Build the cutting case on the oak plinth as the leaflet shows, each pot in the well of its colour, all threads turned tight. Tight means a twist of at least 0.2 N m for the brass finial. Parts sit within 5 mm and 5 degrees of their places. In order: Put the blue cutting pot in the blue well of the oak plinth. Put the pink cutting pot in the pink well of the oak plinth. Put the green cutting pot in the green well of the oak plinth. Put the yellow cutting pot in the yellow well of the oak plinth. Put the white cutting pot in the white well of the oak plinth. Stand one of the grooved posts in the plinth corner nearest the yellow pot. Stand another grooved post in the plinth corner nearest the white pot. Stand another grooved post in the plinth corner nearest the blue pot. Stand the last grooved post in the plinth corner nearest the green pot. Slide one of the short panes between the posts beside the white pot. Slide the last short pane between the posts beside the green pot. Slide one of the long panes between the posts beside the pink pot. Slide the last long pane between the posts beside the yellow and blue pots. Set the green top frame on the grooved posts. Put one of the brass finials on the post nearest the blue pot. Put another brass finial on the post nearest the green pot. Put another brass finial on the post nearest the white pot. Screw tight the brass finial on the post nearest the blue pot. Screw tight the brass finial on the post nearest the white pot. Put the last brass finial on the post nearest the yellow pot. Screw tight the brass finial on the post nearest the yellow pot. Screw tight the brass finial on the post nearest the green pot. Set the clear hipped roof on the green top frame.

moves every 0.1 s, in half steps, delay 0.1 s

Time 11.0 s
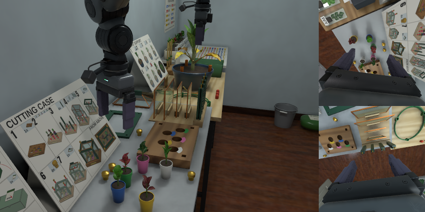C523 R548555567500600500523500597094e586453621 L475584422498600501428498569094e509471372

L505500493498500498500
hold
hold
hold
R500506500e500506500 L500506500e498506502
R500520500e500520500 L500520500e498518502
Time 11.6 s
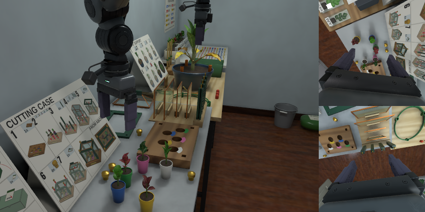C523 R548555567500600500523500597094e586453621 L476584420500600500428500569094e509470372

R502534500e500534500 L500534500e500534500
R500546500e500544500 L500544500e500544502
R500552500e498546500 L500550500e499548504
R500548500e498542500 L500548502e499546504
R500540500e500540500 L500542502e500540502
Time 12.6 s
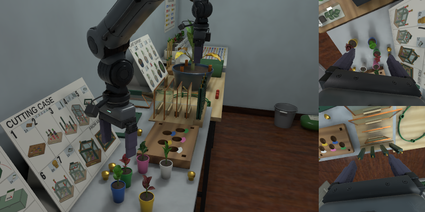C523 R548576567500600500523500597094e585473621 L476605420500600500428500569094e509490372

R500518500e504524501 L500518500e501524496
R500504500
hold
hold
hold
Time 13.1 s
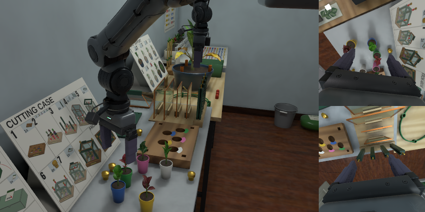C523 R548580567500600500523500597094e586478621 L476609420500600500428500569094e510495372

L500504500500502500476
L498516498500510500500
L497528495500518500500
L497532495500522500500
L497530495500522500500
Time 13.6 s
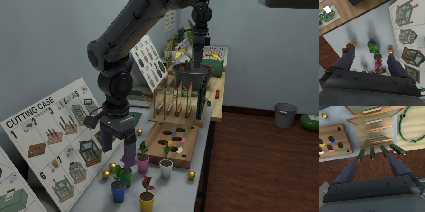C523 R548580567500600500523500597094e586478621 L476613420500600500433500574094e509496373

L498518498500514500500
L500506500
L500500500
hold
hold
hold
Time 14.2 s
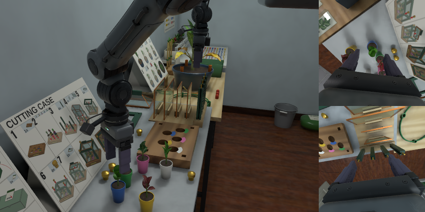C523 R548580567500600500523500597094e586478621 L475617419500600500442500581070e509498375

L498514502
L498530502
L500550500
L500562500
L500560500
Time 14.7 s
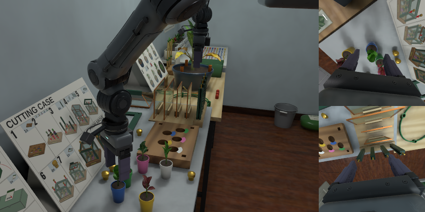C523 R548580567500600500523500597094e586478621 L475625419500600500441500581070e508502378

L500552500
L500540500
L500526500
L500512500
hold
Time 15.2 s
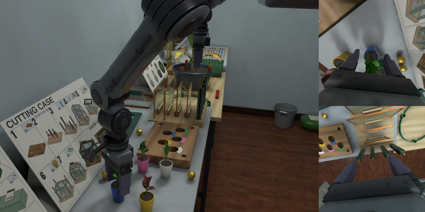C523 R548580567500600500523500597094e586478621 L475636420500600500441500581070e509510384

hold
L500500500500500500467
hold
hold
hold
hold
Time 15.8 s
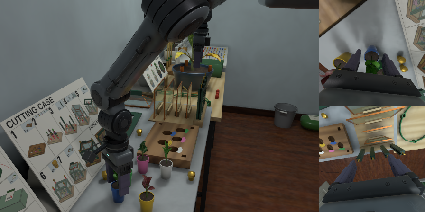C523 R548580567500600500523500597094e586478621 L475636420500600500441500581055e509510384

hold
hold
L500500500500500500494
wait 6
L500480500
L500454500e491464478
L498426498e493450465
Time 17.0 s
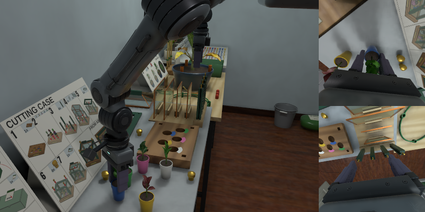C523 R548580567500600500523500597094e586478621 L475633420500600500441500581042e509509383

L498404500e501444456
L500394500e504442456
L501396508e503446466
L515418535500508498500
L527440563500518498500
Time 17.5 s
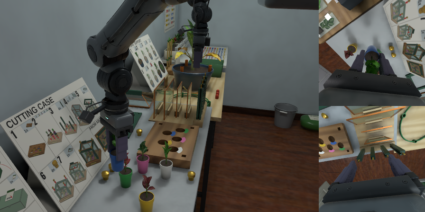C523 R548580567500600500523500597094e586478621 L475607421499600500442500582042e509494372

L536468584498524500500
L540492595498526500500
L542502599500526500500
L542500599500528500500e469510572
L542500599500528498500e470508578
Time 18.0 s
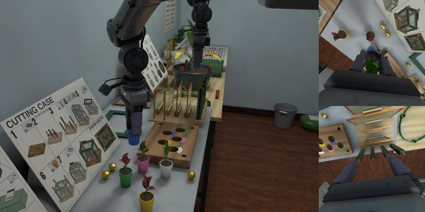C523 R548580567500600500523500597094e586478621 L486601445500600499463500593042e503493382

L542500599502526498500
L544500598500526500500
L542500597500528500500
L542500599500528500500
L542500597500526500500
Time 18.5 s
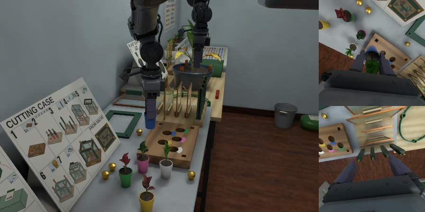C523 R548580567500600500523500597094e586478621 L498601473500600500489500599042e496497406

L542500599500526500500e499506599
L542500599500528500500e505504600
L540498599502528500500e514504599
L541504593500526500500
L534532574500520500500
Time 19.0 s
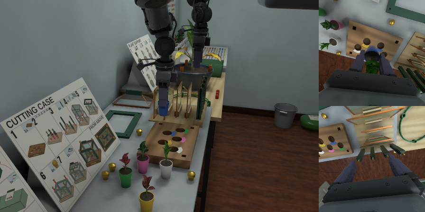C523 R548580567500600500523500597094e586478621 L509601500500600500515500599042e497500433

L525560552502514500500
L512580526502508500500
L501588506
L498574500
L500552498
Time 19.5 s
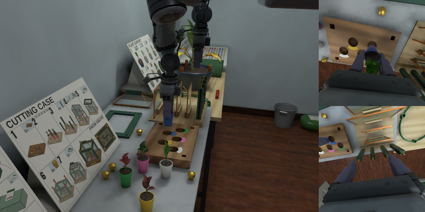C523 R548580567500600500523500597094e586478621 L514620510501600500524500597042e506509448

L498526498
L498508500
hold
hold
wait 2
L500508500
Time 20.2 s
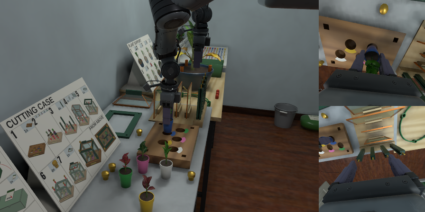C523 R548580567500600500523500597094e586478621 L514625510500600500524500597042e509513450

L500520502
L502526502
L500526500
L498524498
L500520500
